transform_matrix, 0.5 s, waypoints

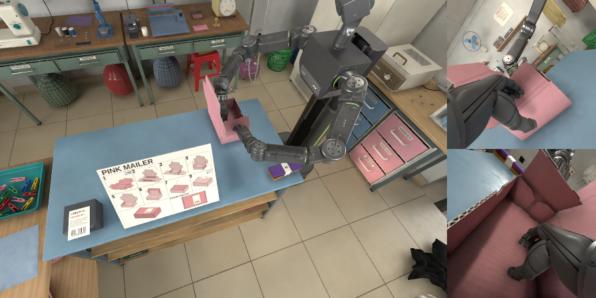R 573 -46 835, 3 -1 -100, 14 99 0, 50, tips 12 9 104, 18 71 105, 3 73 105, -11 72 102, -23 74 92. L 541 142 908, 8 -50 -86, -3 86 -50, 53, tips 13 -6 105, 18 -72 106, 4 -73 106, -10 -73 102, -23 -75 92. Base. Camera 870 713 1777, -21 -50 -84, -95 30 6
right matrix: -0.990 0.138 0.035 0.573 0.138 0.990 -0.005 -0.046 -0.035 0.000 -0.999 0.835; gripper: 0.050; thumb: 0.012 0.009 0.104; index: 0.018 0.071 0.105; middle: 0.003 0.073 0.105; ring: -0.011 0.072 0.102; little: -0.023 0.074 0.092
left matrix: -0.996 -0.033 0.078 0.541 -0.068 0.864 -0.499 0.142 -0.051 -0.502 -0.863 0.908; gripper: 0.053; thumb: 0.013 -0.006 0.105; index: 0.018 -0.072 0.106; middle: 0.004 -0.073 0.106; ring: -0.010 -0.073 0.102; little: -0.023 -0.075 0.092
base: 0.000 0.000 0.000

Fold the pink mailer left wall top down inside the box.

right matrix: -0.990 0.139 0.029 0.571 0.139 0.990 -0.023 -0.047 -0.032 -0.019 -0.999 0.817; gripper: 0.057; thumb: 0.017 0.007 0.105; index: 0.017 0.080 0.106; ring: -0.010 0.073 0.102; little: -0.023 0.075 0.092
left matrix: -1.000 -0.017 -0.001 0.553 -0.016 0.913 -0.407 0.098 0.008 -0.407 -0.914 0.889; gripper: 0.055; index: 0.017 -0.074 0.105; ring: -0.010 -0.074 0.102; little: -0.023 -0.075 0.091
